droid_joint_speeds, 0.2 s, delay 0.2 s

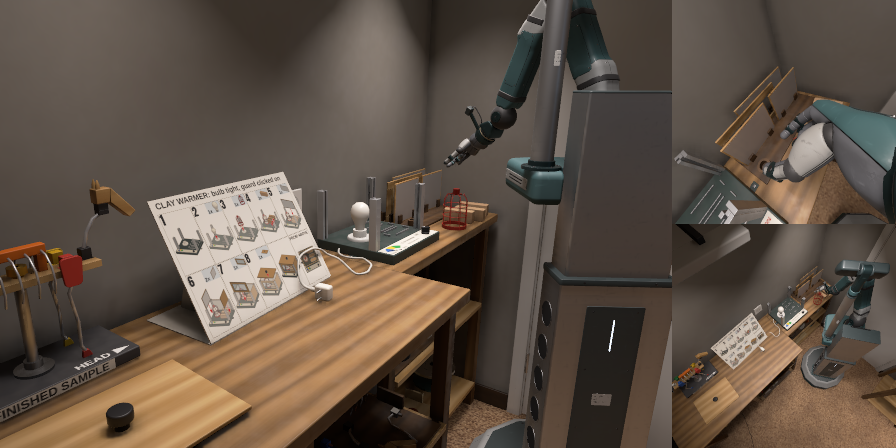R joints -37 16 143 -26 78, 406 309 230, 3 76 -65, 91 -29 -30, 29, tips 16 16 125, 15 77 126, 6 43 74. Torso joints 778. Base. Camera -1246 591 471, 96 5 -27, 6 -100 0

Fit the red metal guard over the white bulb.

[0.25, 0.44, 0.04, -0.78, -0.36, 0.69, 0.000, 0.000, 0.000, 0.000, 0.000, 0.000, 0.000, 0.000, 0.000, 0.000, 0.000, 0.000, 0.00]
